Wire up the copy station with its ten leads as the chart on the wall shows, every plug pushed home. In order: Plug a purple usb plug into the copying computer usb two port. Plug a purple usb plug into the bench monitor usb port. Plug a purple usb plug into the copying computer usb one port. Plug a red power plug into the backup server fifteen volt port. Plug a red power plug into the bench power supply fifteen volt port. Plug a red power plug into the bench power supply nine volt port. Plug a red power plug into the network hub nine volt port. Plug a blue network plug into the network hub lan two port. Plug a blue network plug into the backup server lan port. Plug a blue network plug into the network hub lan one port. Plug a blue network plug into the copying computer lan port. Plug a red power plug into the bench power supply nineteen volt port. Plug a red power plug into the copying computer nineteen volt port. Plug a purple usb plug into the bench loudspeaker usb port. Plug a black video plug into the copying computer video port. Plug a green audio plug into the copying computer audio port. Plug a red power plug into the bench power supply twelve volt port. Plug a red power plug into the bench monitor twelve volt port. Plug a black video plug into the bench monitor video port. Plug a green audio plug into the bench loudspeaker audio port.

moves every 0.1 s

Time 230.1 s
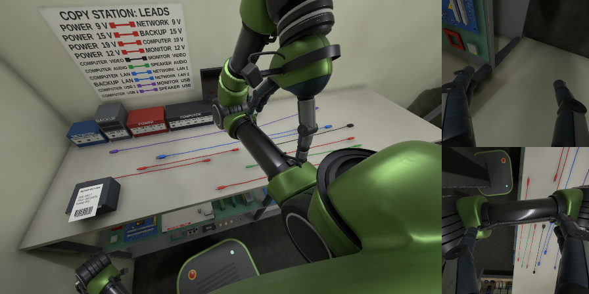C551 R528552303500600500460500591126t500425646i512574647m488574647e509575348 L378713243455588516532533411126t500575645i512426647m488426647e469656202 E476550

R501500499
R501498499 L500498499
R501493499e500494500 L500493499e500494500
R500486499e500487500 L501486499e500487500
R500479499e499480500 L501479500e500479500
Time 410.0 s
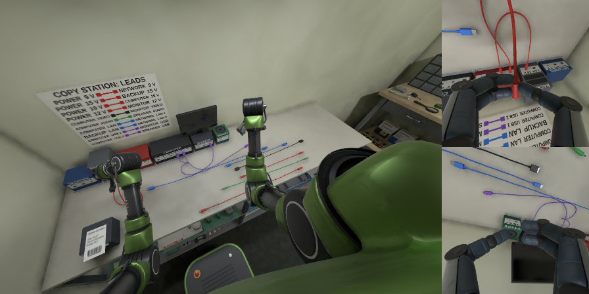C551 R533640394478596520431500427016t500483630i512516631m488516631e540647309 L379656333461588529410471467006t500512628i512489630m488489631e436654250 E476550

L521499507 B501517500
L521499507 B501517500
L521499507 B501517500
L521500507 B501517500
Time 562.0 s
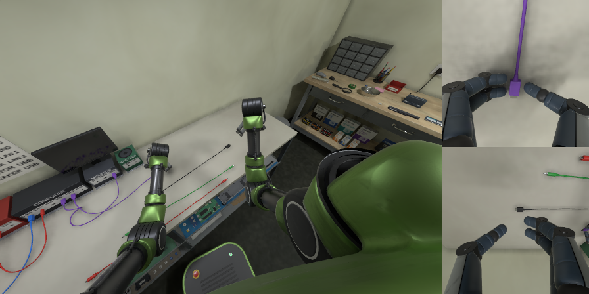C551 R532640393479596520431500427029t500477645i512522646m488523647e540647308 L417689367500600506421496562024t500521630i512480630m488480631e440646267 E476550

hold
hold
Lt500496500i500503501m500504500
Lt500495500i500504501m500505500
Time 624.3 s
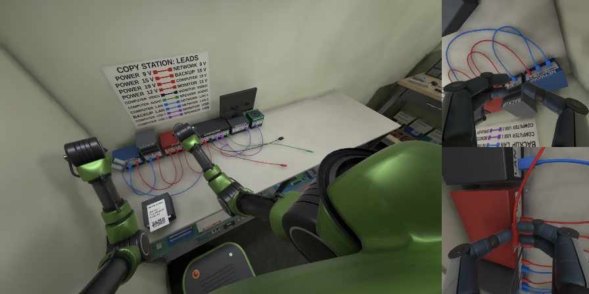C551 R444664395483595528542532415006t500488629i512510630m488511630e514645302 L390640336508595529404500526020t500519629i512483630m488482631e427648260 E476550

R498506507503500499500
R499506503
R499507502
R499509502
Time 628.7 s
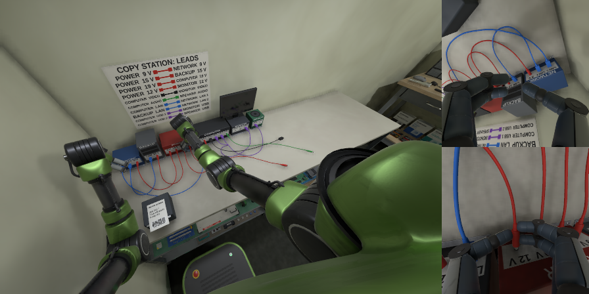C551 R453681393477597492414476456006t500488628i512510630m488511630e503625320 L390640336508595529404500526020t500519629i512483630m488482631e427648260 E476550

R498499505
R499499504500500500500
hold
hold
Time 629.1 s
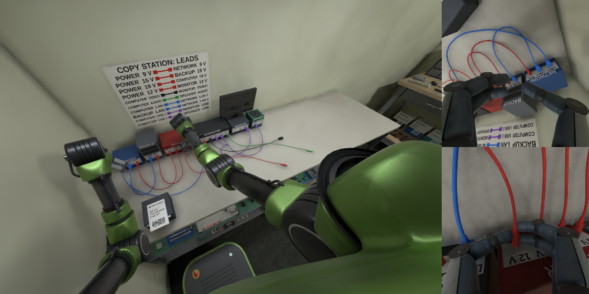C551 R452681394478597492414476456005t500488628i512510630m488511630e502624322 L390640336508595529404500526020t500519629i512483630m488482631e427648260 E476550

hold
R499499505498500499500t500510494i500491495m500491495
R498498506496499498500t500511493m500490495
R497498507496499498500
R497498508
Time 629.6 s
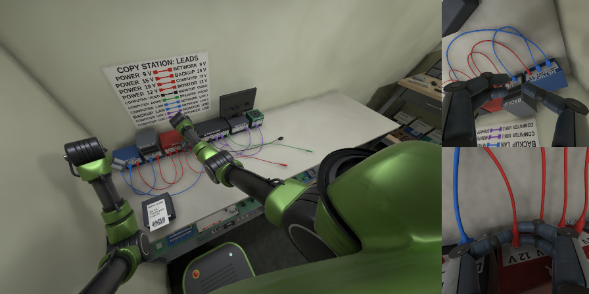C551 R452681395479597489414476456005t500489627i512510630m488511630e500620324 L389640337508595529404500526020t500519629i512483630m488482631e427648260 E476550

R497498509
R496498510
hold
hold
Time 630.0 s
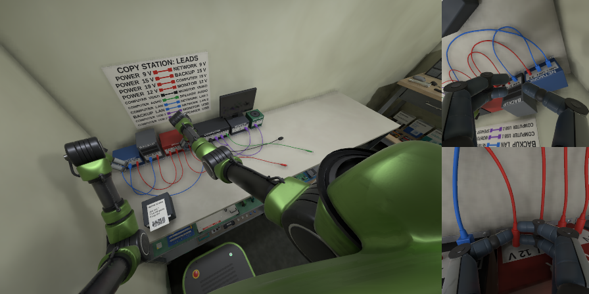C551 R452681396480597487414476456005t500489627i512510630m488511630e499617326 L389640337508595529404500526020t500519629i512483630m488482631e427648261 E476550

R499498503
R501498500
R501498499
hold
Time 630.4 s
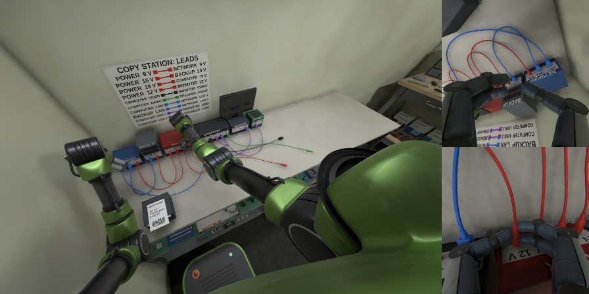C551 R452681395479597488414476456005t500489627i512510630m488511630e500618325 L389640337508595529404500526020t500519629i512483630m488482631e427648260 E476550

hold
hold
L501499499
hold
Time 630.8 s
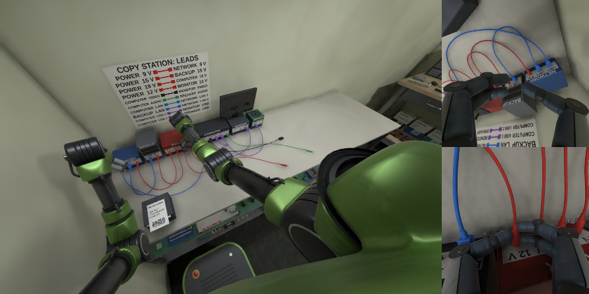C551 R452681395479597488414476456005t500489627i512510630m488511630e500619324 L390640336508595529404500526020t500519629i512483630m488482631e427648260 E476550

Rt500509495i500492496m500491496 L507501498499503500500t500503500i500497500m500498500
Rt500503498i500497498m500497498 L519505497498508501500
R501499499t500497501i500503500m500502500 L535510493497515503500t500502500m500498500
Rt500495502i500505500m500504500 L550515489495521504500
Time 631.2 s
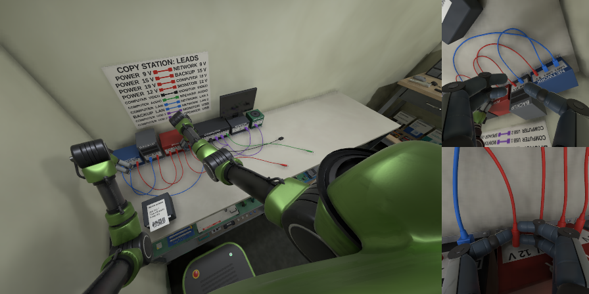C551 R452681395480597488414476456007t500488628i512511630m488512630e500619324 L394642335509596526406500533024t500521630i512480630m488480631e429649258 E476550

Rt500495502i500506500m500505500 L561517485494527505500
R502499498t500495502 L567519480493530505500
R502495497t500497501i500502500m500502500 L569518475493533506500
R501487498 L568518470494535507500
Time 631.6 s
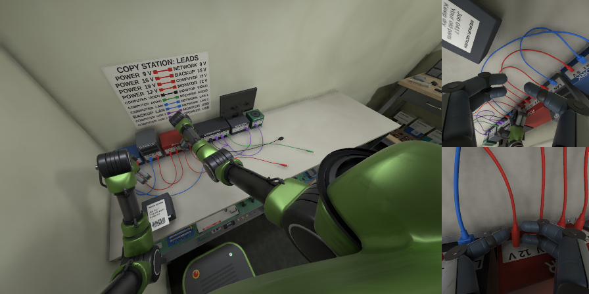C551 R452681395480597488413476456017t500482630i512516630m488516630e500619324 L417648328509598515424497565025t500521630i512480630m488480631e438654250 E476550

R501477497502500502500m500499500 L566516466494536508500
R501467494505500504500t500501500 L562515463495536508500
R504462487509500507500 L556512463496534507500
R507458480512500509500 L547509465496530507500
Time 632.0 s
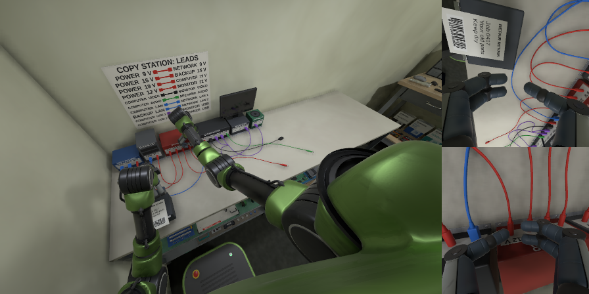C551 R452672394476597493414475455016t500483630i512516630m488516630e502624321 L435653318505600507451496587025t500521630i512480630m488480631e445658237 E476550

R520457478514499511500 L537506470497525505500
R537457482515497510500 L526504476498519504500
R555460491513495508500 L517503484499513502500
R568465501511493505500
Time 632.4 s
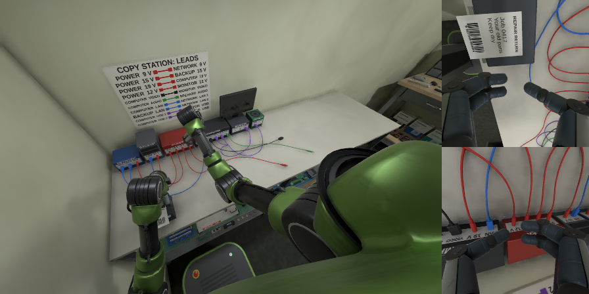C551 R464657389465593508419474447016t500483630i512516630m488516630e511638312 L445655310500600504475496597025t500521630i512480630m488480631e446659229 E476550

R575470507509492502500
R578475510508491499500
R579477509508491497500
R579479508507492495500
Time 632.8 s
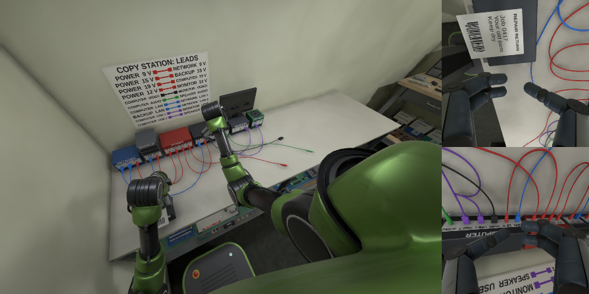C551 R489649392464592514425480438016t500483630i512516630m488516630e523644310 L445655309501600504476496597025t500521630i512480630m488480631e446659228 E476550

R579481506507493493500
R580482505507493492500
R577484502506493491500
R573485500505494490500
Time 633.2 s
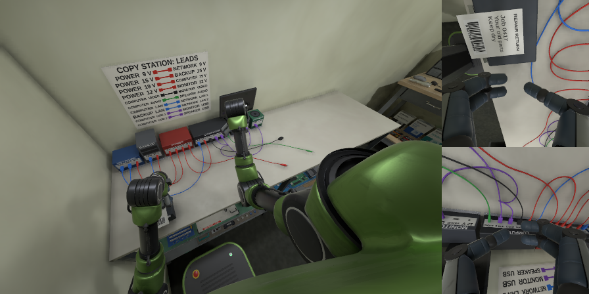C551 R514643394470594518429491431016t500483630i512516630m488516630e533646309 L445655309501600504476496597025t500521630i512480630m488480631e446659228 E476550

R564487498504495491500
R552490497503497492500
R537493497502498494500
R521495498
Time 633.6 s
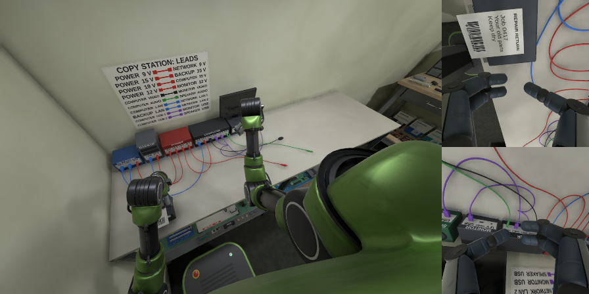C551 R531640393478595520431499428016t500483630i512516630m488516630e539647309 L445655310501600504476496597025t500521630i512480630m488480631e446659228 E476550

R509497499501499498500
hold
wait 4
R499499498 L500500498
L499500498
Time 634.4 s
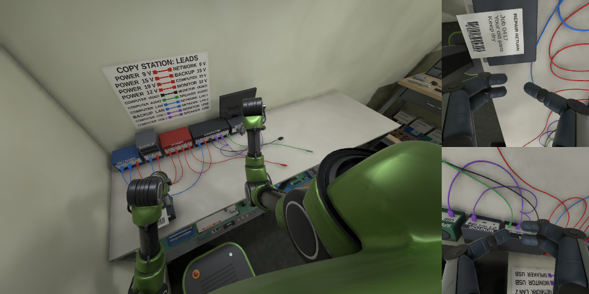C551 R532640393478596520431500427016t500483630i512516630m488516630e540647309 L445655309501600504476496597025t500521630i512480630m488480631e446659228 E476550

hold
hold
R499499499
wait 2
B500498500
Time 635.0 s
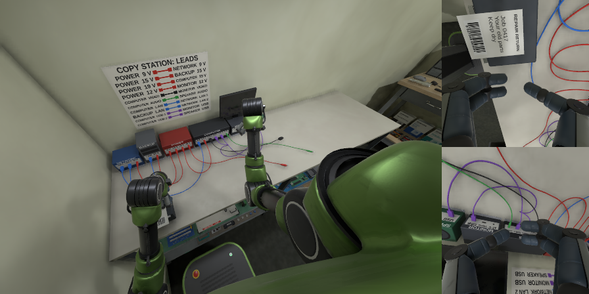C551 R532640393478596520431500427016t500483630i512516630m488516630e540647309 L445655309501600504476496597025t500521630i512480630m488480631e446660228 E476550

B500493500
B499486500
B498478500
L503499500500500501500 B498470500
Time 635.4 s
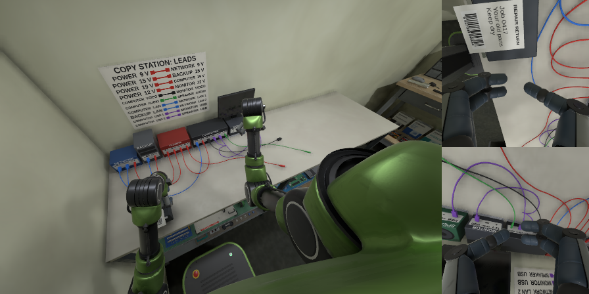C551 R532640393479596520431500427016t500483630i512516630m488516630e541647309 L446655309501600504476496597025t500521630i512480630m488480631e447660228 E476550

B498463500
L503499500 B497456500
B497451500
B497446500
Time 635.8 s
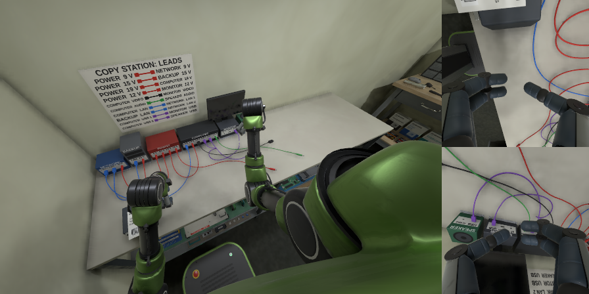C551 R532640393479596520431500427016t500483630i512516630m488516630e540647309 L445655309500600504476496597025t500521630i512480630m488480631e446660228 E476550

B497441500
B496436500
B496434500
B495432500
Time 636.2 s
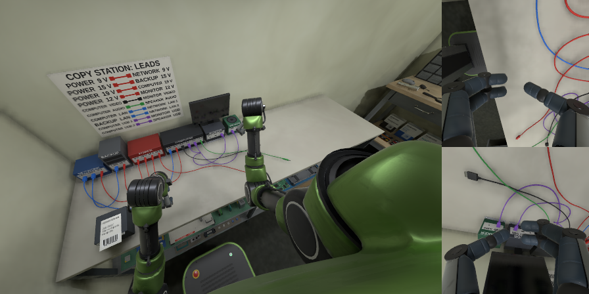C551 R532640393479596520431500427016t500483630i512516630m488516630e540647309 L445655309500600504476496597025t500521630i512480630m488480631e446660228 E476550

B495430500
B496429500
B496430500
B496431500
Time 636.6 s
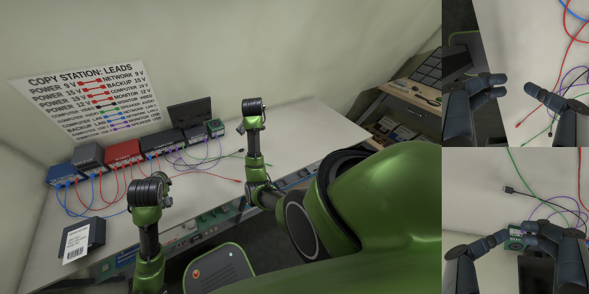C551 R532640393478596520431500427016t500483630i512516630m488516630e540647309 L445655309500600504476496597025t500521630i512480630m488480631e446660228 E476550

B496433500
B496436500
B496440500
B497444500
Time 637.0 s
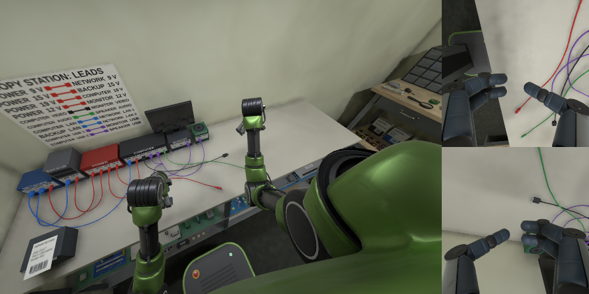C551 R531640393478596520431500427016t500483630i512516630m488516630e539647308 L445655309500600504476496597025t500521630i512480630m488480631e445660227 E476550

B497449500
B497455501
B497461501
B498468500
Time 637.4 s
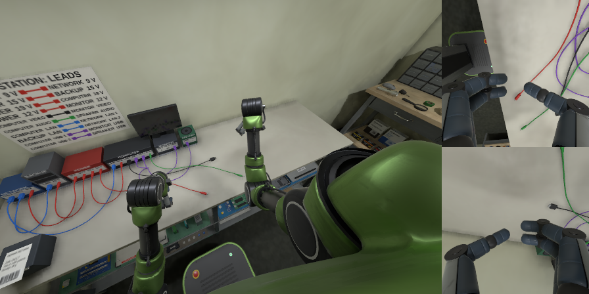C551 R531640393478596520431500427016t500483630i512516630m488516630e539647308 L445655309500600504476496597025t500521630i512480630m488480631e445659227 E476550

B499476499
B499484500
B499491500
B500497495
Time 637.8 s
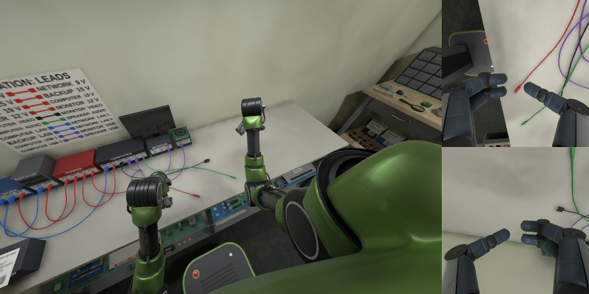C551 R531640393478596520431500427016t500483630i512516630m488516630e539647308 L444655309500600504476496597025t500521630i512480630m488480631e445660227 E476550

B500500482
B500501464
B500500448
B500500440
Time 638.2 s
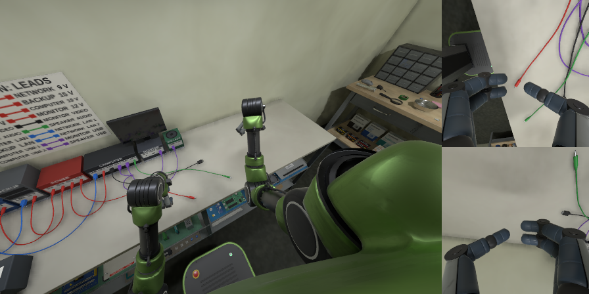C551 R532640393479596520431500427016t500483630i512516630m488516630e541647309 L445655309500600504476496597025t500521630i512480630m488480631e447660228 E476550

B500500440
B500500448
B500500463
B500500482
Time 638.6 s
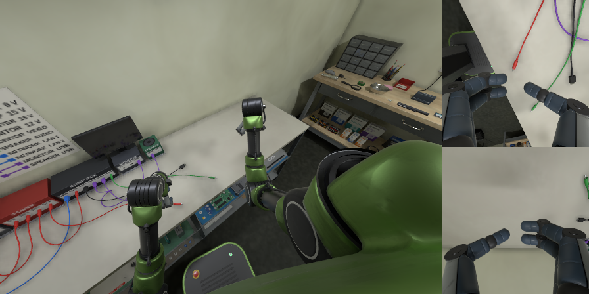C551 R532640393478596520431500427016t500483630i512516630m488516630e539647309 L445655309500600504476496597025t500521630i512480630m488480631e445660228 E476550

hold
hold
hold
hold
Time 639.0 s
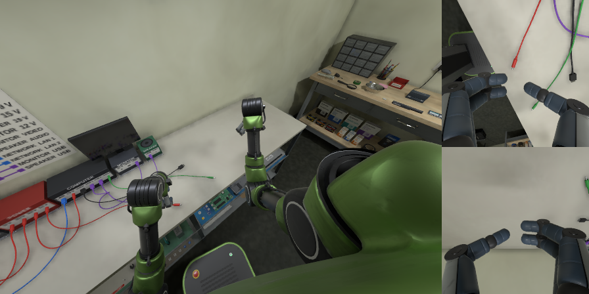C551 R532640393478596520431500427016t500483630i512516630m488516630e540647309 L445655309500600504476496597025t500521630i512480630m488480631e446660228 E476550

hold
L500514501
L499530503
L499550503500501501500
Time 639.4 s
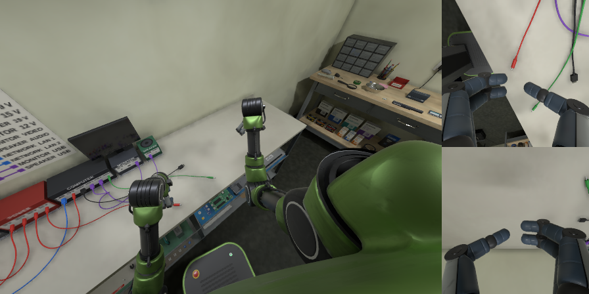C551 R532640393478596520431500427016t500483630i512516630m488516630e540647309 L445658310500600504476496597025t500521630i512480630m488480631e446660225 E476550

L499562501
L500566499
L500563498
L500551497
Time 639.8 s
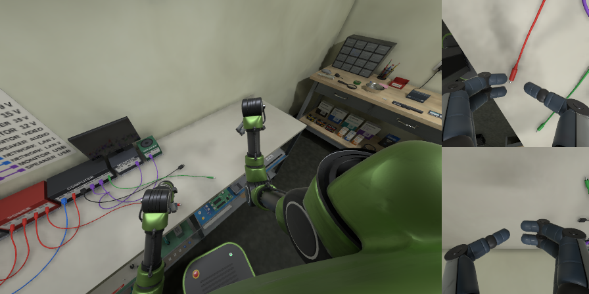C551 R532640393478596520431500427016t500483630i512516630m488516630e540647309 L445678311499600503477497597025t500521630i512480630m488480631e445660213 E476550

L500539498
L500524498
L500513499
hold
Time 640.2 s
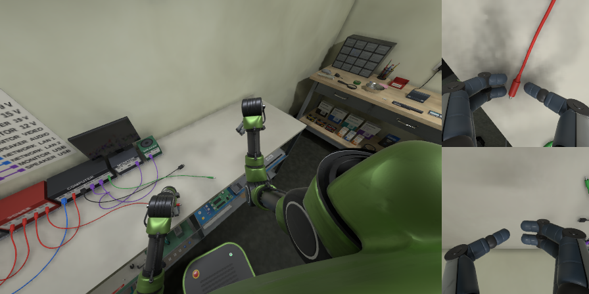C551 R532640393478596520431500427016t500483630i512516630m488516630e540647309 L445689310499600504477496597025t500521630i512480630m488480631e445660209 E476550

hold
hold
Lt500496500i500504500m500504500
Lt500495500i500505500m500505500
Lt500495500
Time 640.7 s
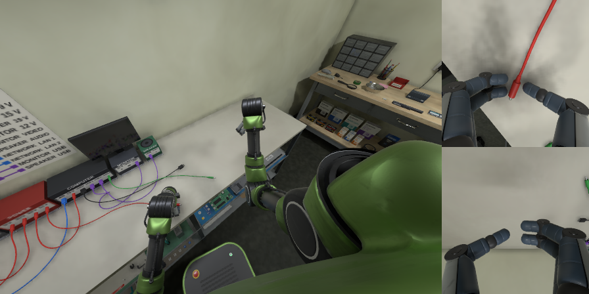C551 R532640393478596520431500427016t500483630i512516630m488516630e540647309 L445689310499600504477496597019t500519629i512482630m488482631e445660208 E476550

Lt500495500i500505500m500505500
Lt500495500i500505500m500505500
Lt500495500i500505500m500505500
Lt500501500i500505500m500502500
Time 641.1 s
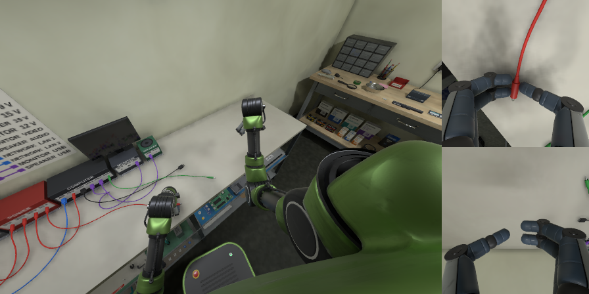C551 R532640393478596520431500427016t500483630i512516630m488516630e540647309 L445689310499600504477496597010t500514629i512487630m488487631e445660208 E476550

Lt500502500i500505500m500499500
Li500505500
Li500505500
Lt500498499i500500499m500502499
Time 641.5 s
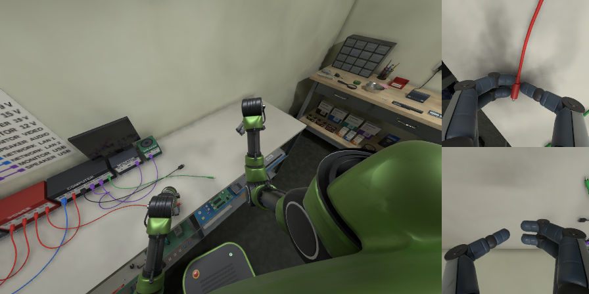C551 R532640393478596520431500427016t500483630i512516630m488516630e540647309 L445689310499600504477496597009t500515629i512492631m488487631e445660208 E476550

L500500499500501500500t500496498i500500499m500504499
Lt500494497i500501498m500505498
Lt500496498m500503499
hold
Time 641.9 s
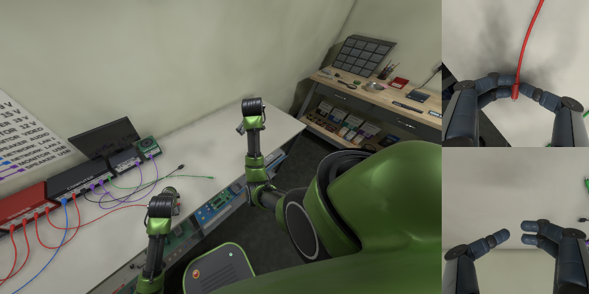C551 R532640393478596520431500427016t500483630i512516630m488516630e540647309 L445689310499600504478496597006t500513628i512492630m488489630e445660208 E476550

Lt500497499i500503499
Lm500503499
hold
hold
L499493500
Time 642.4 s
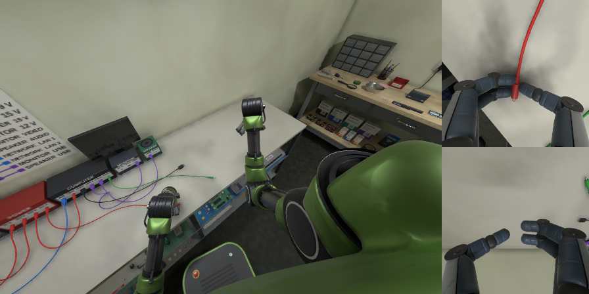C551 R532640393478596520431500427016t500483630i512516630m488516630e540647309 L445689310499600504478496597006t500513629i512492630m488489630e445660208 E476550

L498485501501499499500t500496498i500503498
L494473504503497496500m500504498
L489465507505496493500
L479459515508493490500
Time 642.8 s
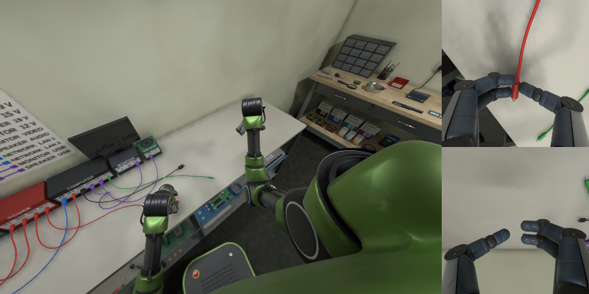C551 R532640393478596520431500427016t500483630i512516630m488516630e540647309 L444682312503600506475495597006t500513629i512492630m488489630e445660211 E476550

L469458523510491488500
L459464532511489490500
L452473540511489494500
L447483544509489499500
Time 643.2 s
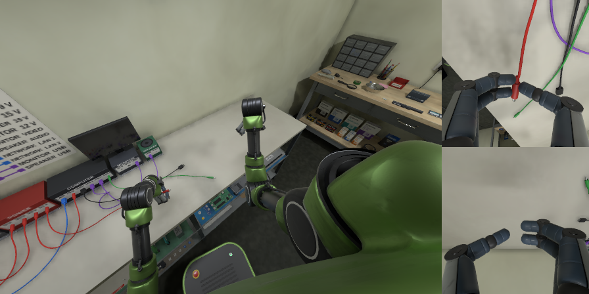C551 R532640393478596520431500427016t500483630i512516630m488516630e540647309 L432671321513597518464487592006t500513629i512492630m488489630e445660220 E476550

L444488545508489502500
L443491544506489504500
L442492543506489505500
L441493541505489506500
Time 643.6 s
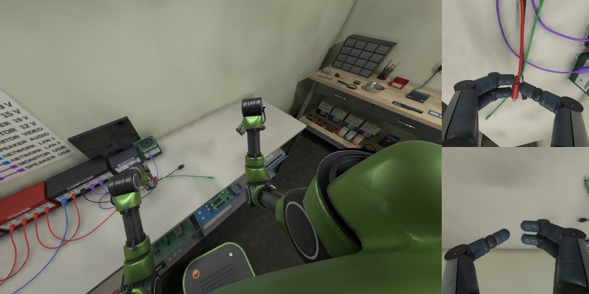C551 R532640393478596520431500427016t500483630i512516630m488516630e540647309 L414667336508596527454480586006t500513629i512492630m488489630e440659233 E476550

L439493540504489506500
L438493537504489507500
L437493535503490507500
L438493532502490508500
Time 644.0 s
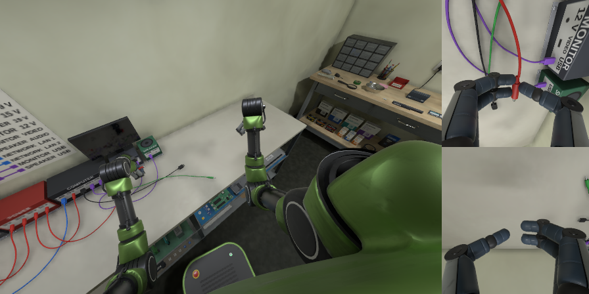C551 R532640393478596520431500427016t500483630i512516630m488516630e540647308 L394665349498595531445473579006t500513629i512492630m488489630e434655246 E476550

L439495530501490509500
L446498525500491509500
L455502521500492509500
L468505516499494508500
